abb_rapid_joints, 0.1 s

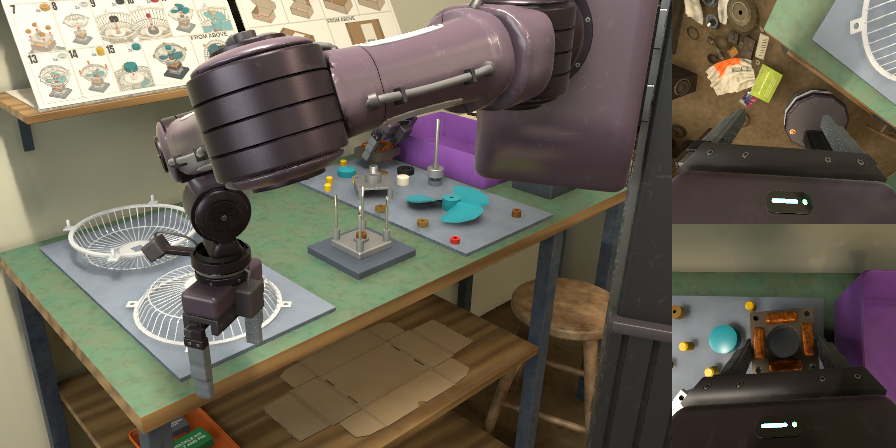R joints 71 74 -107 55 -25 8 -76, 524 -690 52, 49 -19 -85, -36 -93 0, 85. L joints 89 69 -110 117 -71 -10 136, 380 296 93, 0 0 -100, 0 -100 0, 110. Torso joints 779. Base. Camera -14 893 589, 35 -84 -41, -92 -38 -1
T_ROB_R: MoveAbsJ [70.9,73.9,-107.2,55.1,-25.0,8.5,-75.9], vmax, fine, tool0;
T_ROB_R: g_MoveTo 84.9;
T_ROB_L: MoveAbsJ [89.2,69.4,-110.5,116.9,-70.9,-9.7,136.0], vmax, fine, tool0;
T_ROB_L: g_MoveTo 110.0;
Set_torso [779.2];
Set_base [0.0,0.0,0.0];

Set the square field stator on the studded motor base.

T_ROB_R: MoveAbsJ [74.1,83.9,-105.5,73.2,-28.0,-0.6,-75.8], vmax, fine, tool0;
T_ROB_R: g_MoveTo 74.8;
T_ROB_L: MoveAbsJ [89.2,69.4,-110.5,116.8,-70.7,-9.7,135.8], vmax, fine, tool0;
Set_base [-0.1,0.0,0.0];
